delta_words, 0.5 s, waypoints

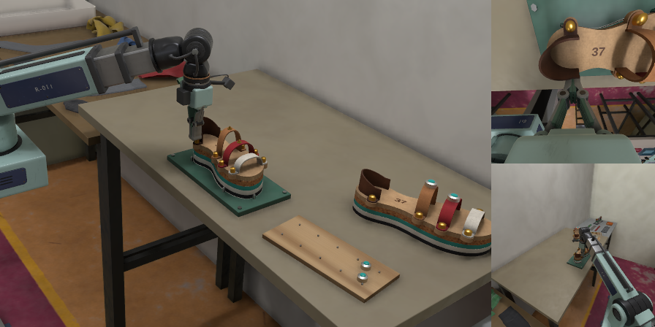R -79 694 1407, 1 100 0, 60 0 -80, 0. Base. Camera 795, 3 48 88, 100 -7 0

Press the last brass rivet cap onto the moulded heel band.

R right 5 up 41 near 3 ccw 1 tipleft 1 B500500500
